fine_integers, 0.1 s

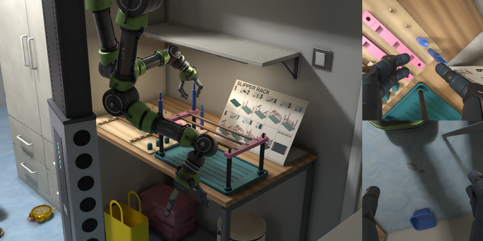R 153 -407 79, 0 0 -100, 100 0 0, 126, tips 0 -75 146, 12 74 147, -12 74 147. L 562 325 189, 19 5 -98, 82 -56 13, 38, tips 0 28 146, 12 -27 147, -12 -27 147. Base. Camera -502 -1652 1007, 42 82 -39, 89 -45 0
15270,-40694,7941,22224,22189,-5,12610,0,-7486,14558,1152,7366,14673,-1151,7366,14673,56209,32518,18887,27209,14425,2922,3755,0,2789,14558,1152,-2667,14667,-1151,-2685,14671,0,0,0

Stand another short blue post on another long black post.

15237,-40712,7936,22231,22196,5,12610,0,-7483,14560,1151,7360,14675,-1152,7360,14675,59022,34243,17408,26498,15274,3628,3768,0,2796,14554,1151,-2621,14698,-1151,-2612,14661,-3,3,-2
